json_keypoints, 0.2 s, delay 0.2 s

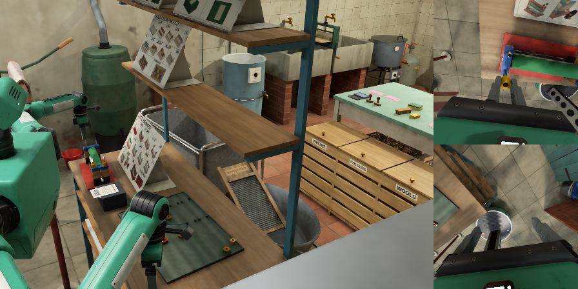R 506 -278 1186, 0 0 -100, 0 -100 0, 110. L 24 917 1040, 0 0 -100, 37 -93 0, 21. Base. Camera 621 -1097 1957, 5 90 -44, 100 -5 0
{"right": {"points": [505.8, -278.2, 1306.1, 505.5, -213.3, 1186.1, 505.5, -343.3, 1186.2]}, "left": {"points": [24.7, 917.5, 1159.8, 32.0, 898.1, 1039.8, 16.9, 935.9, 1039.7]}, "base": [0.0, 0.0, 0.000]}

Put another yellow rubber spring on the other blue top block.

{"right": {"points": [505.5, -278.4, 1306.2, 505.4, -213.4, 1186.2, 505.3, -343.4, 1186.2]}, "left": {"points": [24.7, 917.9, 1150.8, 28.4, 908.0, 1030.8, 20.8, 927.0, 1030.8]}}
